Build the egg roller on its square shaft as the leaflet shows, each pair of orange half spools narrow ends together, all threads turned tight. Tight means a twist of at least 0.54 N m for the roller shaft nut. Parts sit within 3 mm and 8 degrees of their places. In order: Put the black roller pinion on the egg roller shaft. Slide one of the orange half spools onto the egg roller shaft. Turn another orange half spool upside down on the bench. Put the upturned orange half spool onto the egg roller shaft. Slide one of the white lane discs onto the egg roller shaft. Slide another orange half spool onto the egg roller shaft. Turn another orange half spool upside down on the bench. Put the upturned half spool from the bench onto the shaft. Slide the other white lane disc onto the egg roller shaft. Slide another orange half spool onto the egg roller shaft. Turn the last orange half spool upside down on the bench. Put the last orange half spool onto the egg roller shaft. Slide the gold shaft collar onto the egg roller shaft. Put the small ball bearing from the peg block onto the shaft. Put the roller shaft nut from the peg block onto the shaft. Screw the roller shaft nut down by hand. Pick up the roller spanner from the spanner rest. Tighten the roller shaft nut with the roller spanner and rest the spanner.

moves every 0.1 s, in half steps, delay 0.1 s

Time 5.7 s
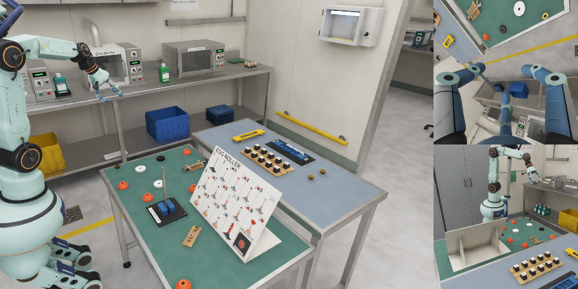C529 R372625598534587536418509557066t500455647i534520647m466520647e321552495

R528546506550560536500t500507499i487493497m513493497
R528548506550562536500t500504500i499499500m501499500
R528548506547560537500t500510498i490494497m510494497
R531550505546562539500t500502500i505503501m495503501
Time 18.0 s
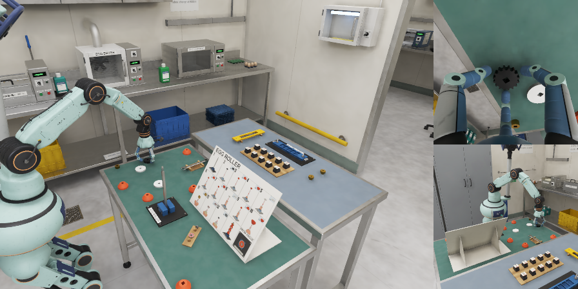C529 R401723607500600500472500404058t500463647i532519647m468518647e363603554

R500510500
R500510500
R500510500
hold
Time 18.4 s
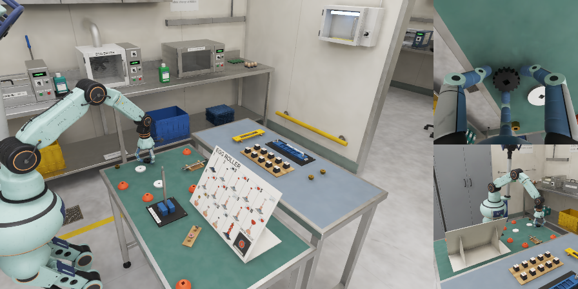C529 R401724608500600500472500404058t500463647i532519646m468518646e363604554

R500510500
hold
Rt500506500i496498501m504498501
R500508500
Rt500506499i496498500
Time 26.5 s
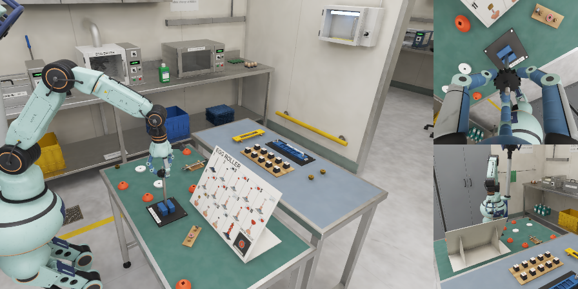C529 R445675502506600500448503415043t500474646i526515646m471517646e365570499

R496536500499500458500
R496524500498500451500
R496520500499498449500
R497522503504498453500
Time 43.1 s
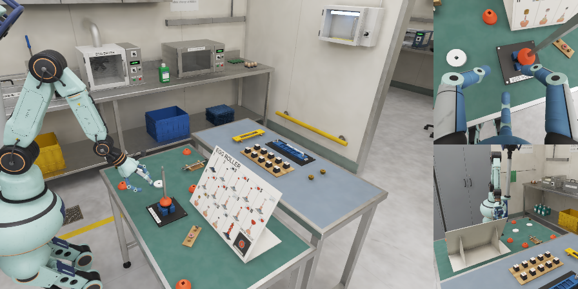C529 R418696515553584509500511401062t500462646i534519646m466520646e351562505

R439510556476446524500
R439512558476444524500
R441512557477442522500
R440512560479442521500
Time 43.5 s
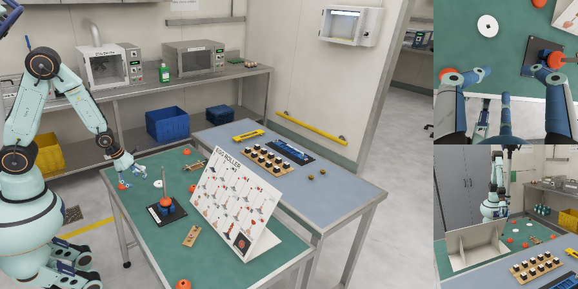C529 R405699526533594511539497408061t500462646i534519646m466520646e348561508

R440512560481442522500
R440512559483442523500
R441512557484442521500
R446522552485444519500
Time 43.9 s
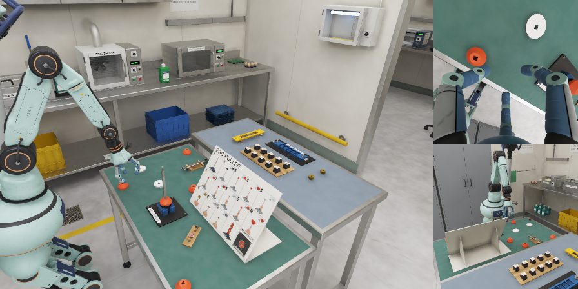C529 R391701538514599507575494434061t500462646i534519646m466520646e347562513

R452538548486448520500
R463548538491458516500
R482544520496478509500
R493530506
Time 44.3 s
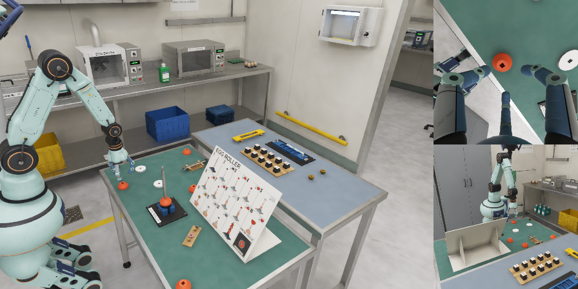C529 R382709546501600500593499463061t500462646i534519646m466520646e353568522

R497514501
hold
hold
R500516500500498500500
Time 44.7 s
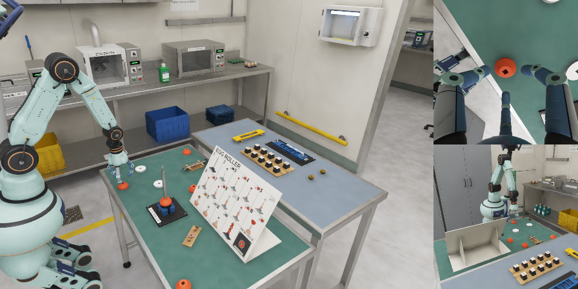C529 R381712547500600500593500464061t500462646i534519646m466520646e354570523

R500534500
R500544500
R500546500
R499542502
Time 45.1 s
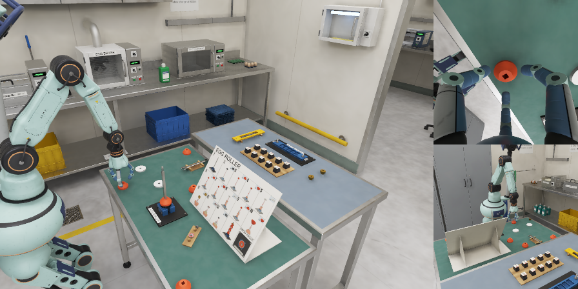C529 R381719547500600500593500464061t500462646i534519646m466520646e359575527

R499534502
R500520500
Rt500504501i496498501m503498501
hold
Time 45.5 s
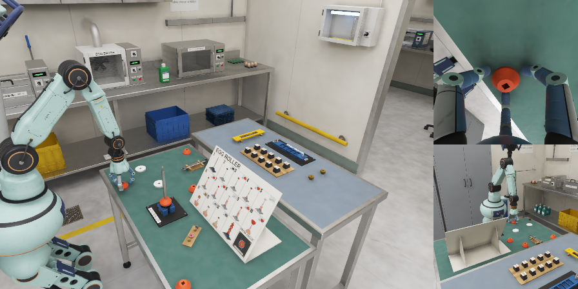C529 R381724547500600500593500464061t500461646i534519646m466519646e361578529

hold
Rt500506500i495498500m504498501
Ri495497500
Rt500506499m504497500
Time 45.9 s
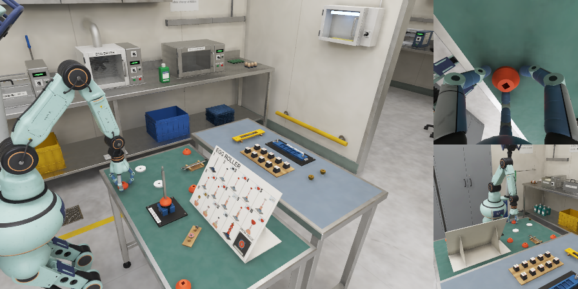C529 R381724547500600500593500464057t500464647i530517647m467519646e361578529

Rt500506500i495497500m499500500
Rt500506500i495497500
Rt500505500m500501500
Rt500505500i495497500
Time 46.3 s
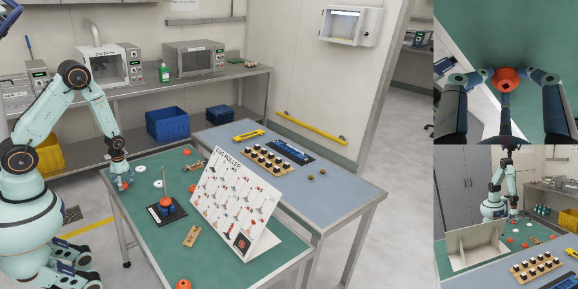C529 R381724547500600500594500465050t500469647i526515647m467519646e361578529

Rt500506500i495497500m499500501
Rt500502499i497498499m502498500
Rt500505498i493496497m507496499
Rt500507497i491495496m509495498
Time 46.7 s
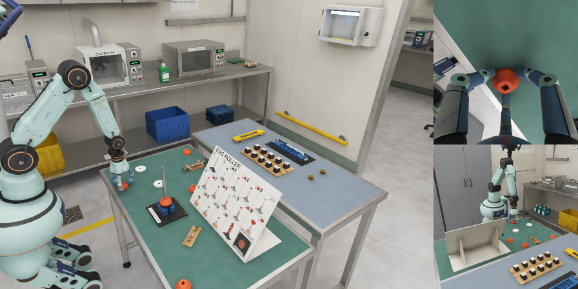C529 R381724547500600500593500464048t500470647i524514647m466520646e361578529

Ri492496497
hold
hold
hold
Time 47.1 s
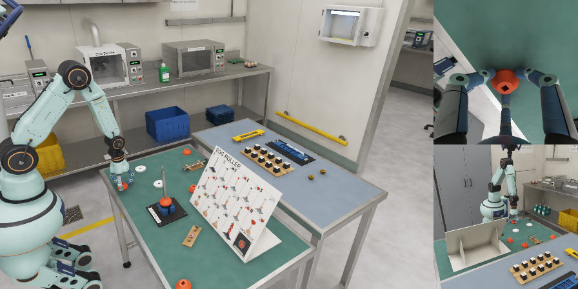C529 R381724547500600500593500464046t500471646i523514646m467519646e361578529

R500500500
R500488500
R500468500i493495498
R499450506502498496500t500506499
R497448530513494486500
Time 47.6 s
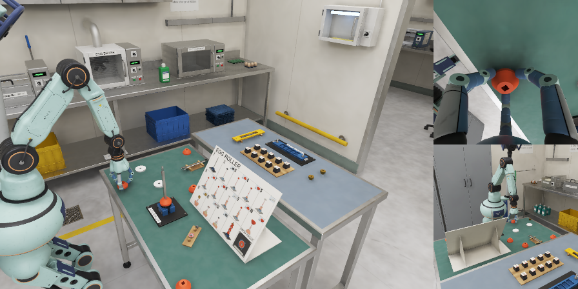C529 R382719547500600500594500465046t500471646i523514646m468519646e357573526

R498458552526490477500
R504478554534490469500
R516494547536494464500
R523502537536498464500
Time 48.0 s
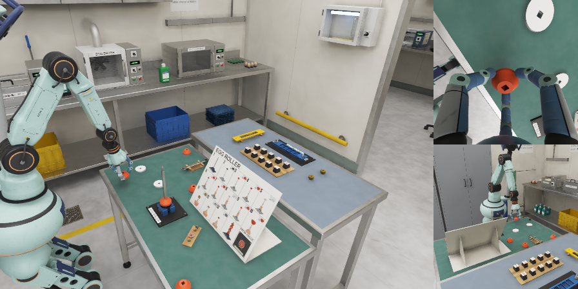C529 R383712557519596520594488469046t500471647i524514647m468519646e352569525

R526504529536500464500
R527504523535502466500
R528504520534504465500
R532506517532504464500
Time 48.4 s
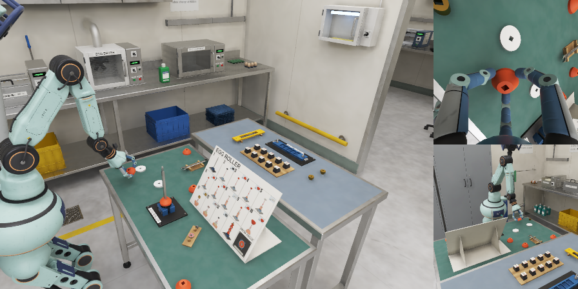C529 R389712564542580543589473464046t500471647i524514647m468519646e359577531

R535506516532504464500
R539506511533504462500
R543508506533506460500
R549508498534508458500
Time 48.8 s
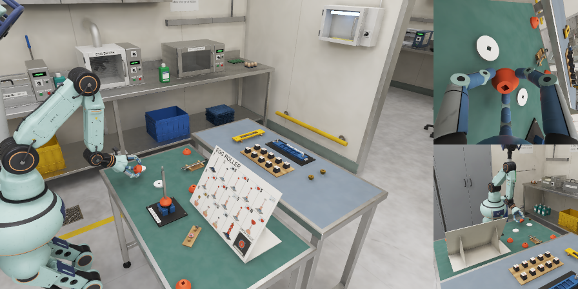C529 R398713568562554557578460453046t500471647i523514647m468519646e371595540

R552510491532510459500m507494498
R546518486524510467500
R531528485515508476500
R516532490508504486500
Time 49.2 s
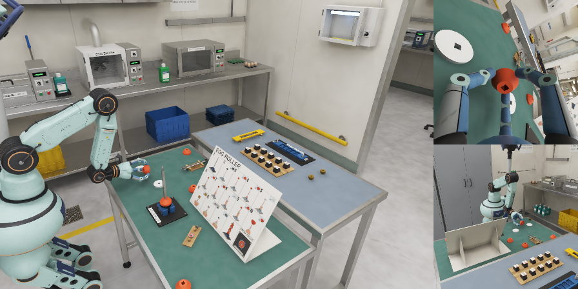C529 R408714566576525560564452440046t500471647i523513647m467518646e381617543

R506528496
R501516498
hold
R500502500
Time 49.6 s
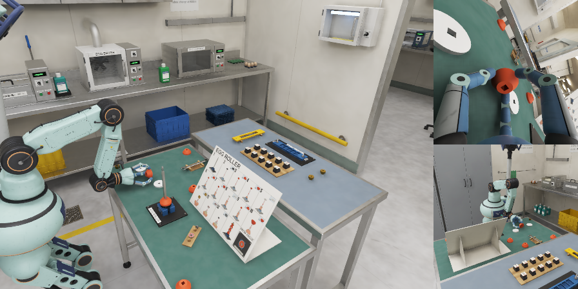C529 R410719565577521560561451438046t500471647i523513647m467518646e383623543

hold
hold
Ri494495497m508496498
R500500500500502500500t500503499i497498499m504498499
Rt500499500i499500500m500499500
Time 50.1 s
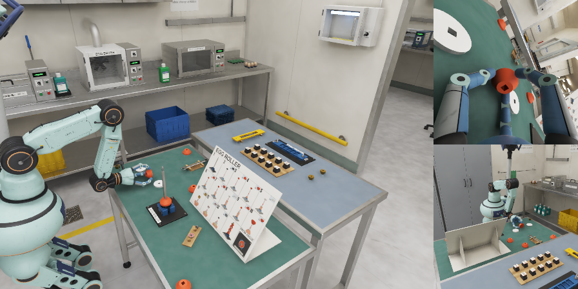C529 R410719565578521560561451438046t500471647i523513646m467519646e383623544

R498498499500502500500t500498500i502501500m498501500
Rt500496500i504502500m496502500
R500498500t500488500i513508500m491506500
R500496500t500488500m491506500
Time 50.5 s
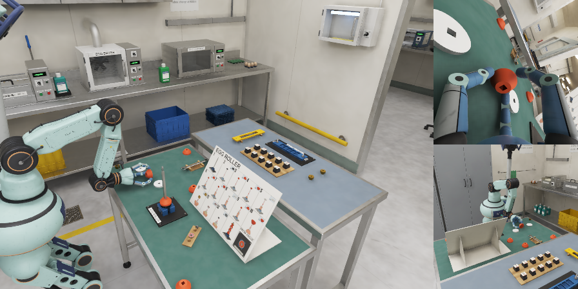C529 R410719565578521559560451437058t500465647i528516647m463521646e382623544

R500496500t500492500m496503501
R500496500m502499501
R500488500m505497500
R500472500
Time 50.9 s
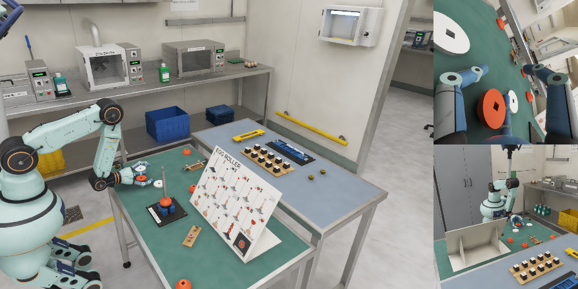C529 R409717565578521559560451437072t500457647i537522647m460523647e382621544

R499458497499502513500t500504500i497498500m505498500
R495454496496504533500m504498500
R490462493495508548500t500503499i497498499
R487478490494512557500t500506498i492495498m507496498
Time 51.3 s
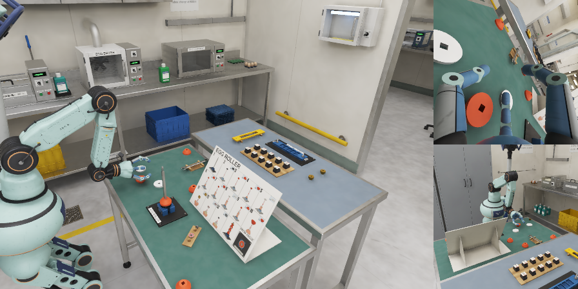C529 R408709564574538556567463436064t500460647i534520647m465520647e375600538

R489492491492514556500t500501500i499499500m501499500
R491496491490514555500
R490496493489516554500m498501501
R491496491487520553500
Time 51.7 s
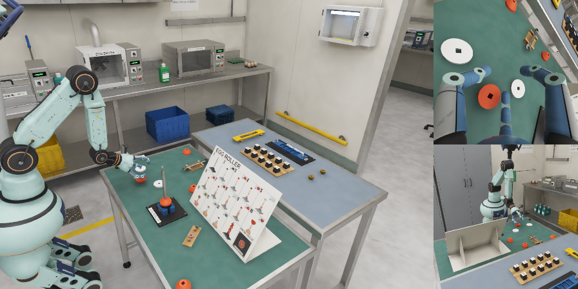C529 R406709562558568545570487429060t500462647i533519647m467519647e363579529

R490496493486522551500
R489496491483524552500
R491496491482522545500
R494498493486516531500
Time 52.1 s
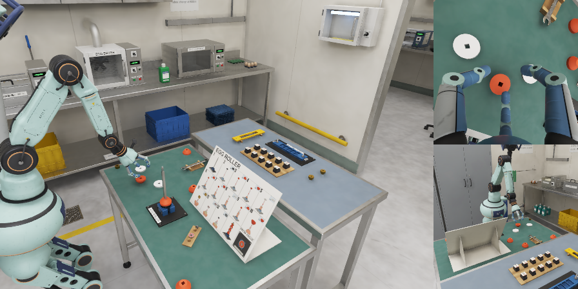C529 R403708560537589528558502419061t500461647i533519647m466519647e356571523

R496500498490512522500
R495500502493510521500
R496500498492510518500
R498500495489512519500
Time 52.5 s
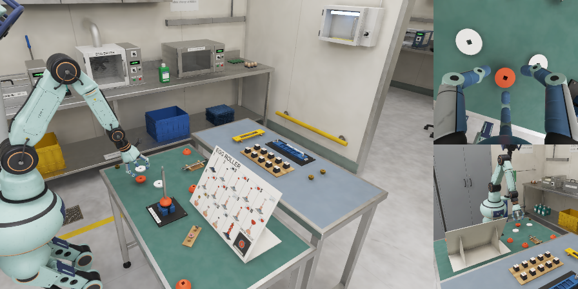C529 R401708559524595520551505414061t500461647i533519647m466519647e355570523

R494500493480520528500
R492498494477526536500
R494498495480522530500
R495500496486514520500
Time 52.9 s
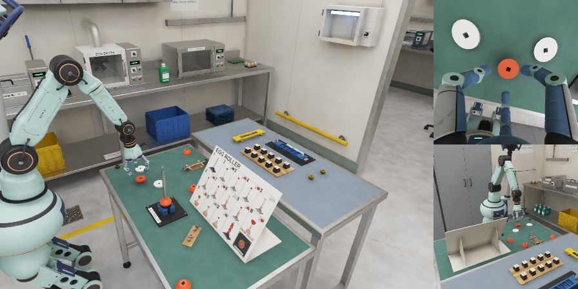C529 R399708557505600503536501407061t500461647i533519647m466519647e358573525

R498500499492508512500
hold
hold
hold
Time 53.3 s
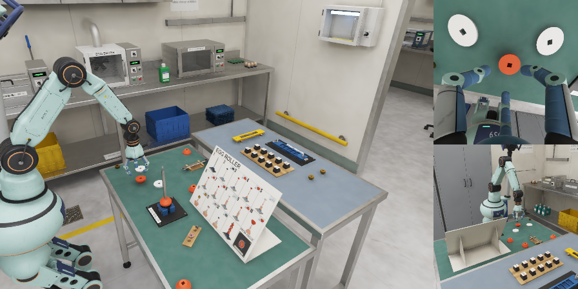C529 R399708557500600500532500405061t500461647i533519647m466519647e359574526

R503506499501514498500
R504514500501534498500
R507522499500556500500
R509528500500574500500
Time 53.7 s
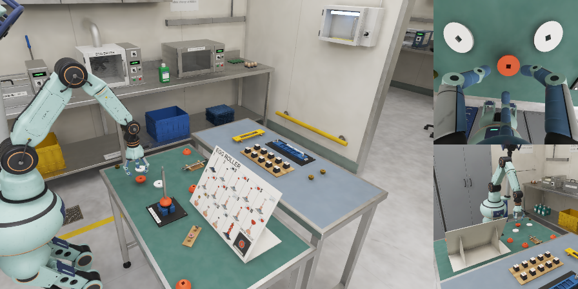C529 R400711557500600500509500400061t500461647i533519647m466519647e361576527

R509532500502578501500
R508532501502570501500
R506534501500546500500
R502536501501522498500t500505500i496498500m504498500
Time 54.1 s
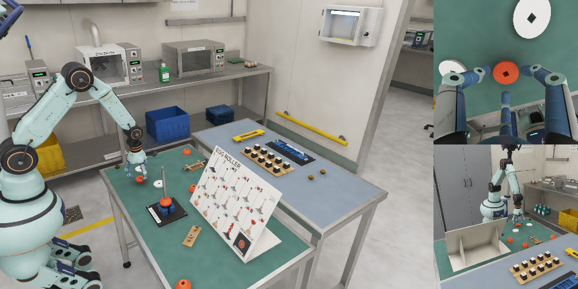C529 R402718557500600500461500408061t500461647i533519647m466519647e365581529

R500522500
Rt500505500i496498500m505498500
R500500500t500505500i496498500m504497500
Rt500505500i496497500m504497500
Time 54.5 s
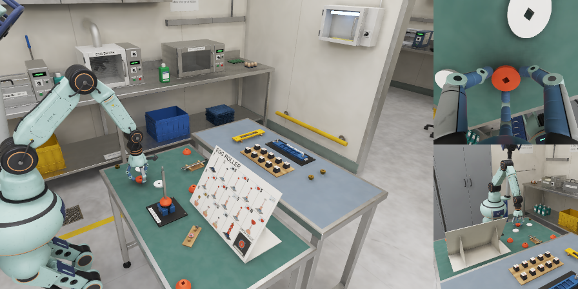C529 R402721557501600500458501409050t500467647i529517647m471517647e366582530

Rt500501500i500499500m504497500
Rt500503499i496498499m504498499
Rt500506498i492495497m508496497
Rt500508498i490495497m508495497
Rt500507498i491495497
hold
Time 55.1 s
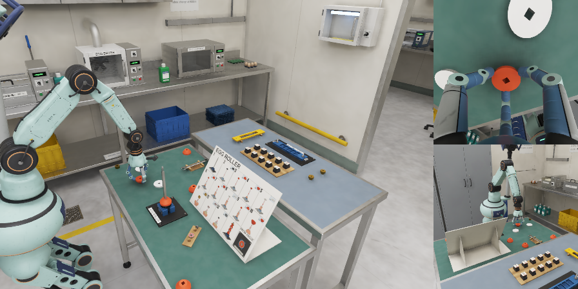C529 R402721557501600500459501409047t500469647i528516646m473516647e366583530

hold
R500486500
R501468498
R507440490
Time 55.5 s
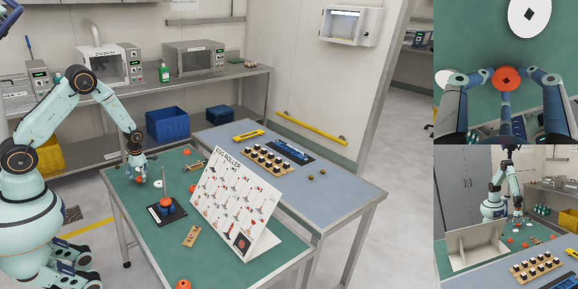C529 R402719557501600500459501409047t500469647i528516646m473516647e365580529

R517414477497502501500
R534406454497504501500
R550408435497504501500
R558410425497504501500
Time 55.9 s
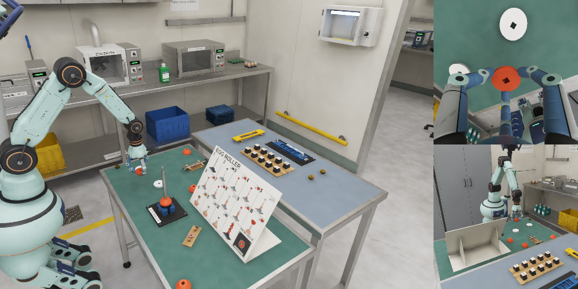C529 R407701550501600500457500410047t500469647i528516646m473516647e358571519

R558412425497504501500
R556416425497504501500
R559414424498504499500
R559414424498504499500
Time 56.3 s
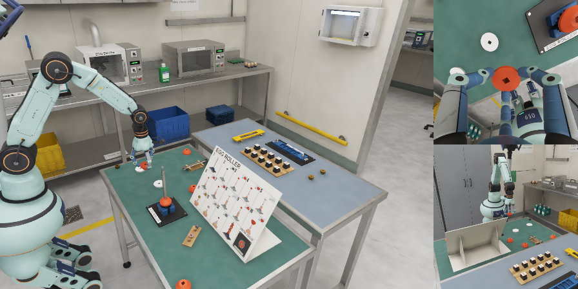C529 R419682534500600499454499411047t500469647i528516646m473516647e355565509

R559412424499504502500
R556414425
R558420425500502500500
R561438420
